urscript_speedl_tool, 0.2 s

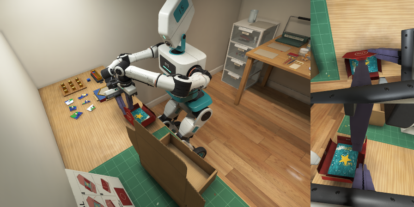R -236 757 782, 33 82 -47, -78 -5 -62, 1. L -189 698 765, 0 100 0, -63 0 78, 0. Base. Camera 1683, -4 66 75, 100 7 0

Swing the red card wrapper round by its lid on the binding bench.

speedl(in_tool([0.000, 0.000, 0.000, 0.00, 0.00, 0.00]), a=5) # right
rq_move(255) # right
speedl(in_tool([-0.035, 0.001, -0.029, 0.00, 0.00, 0.00]), a=5) # left
rq_move(255) # left
set_base([0.000, 0.000, 0.00])
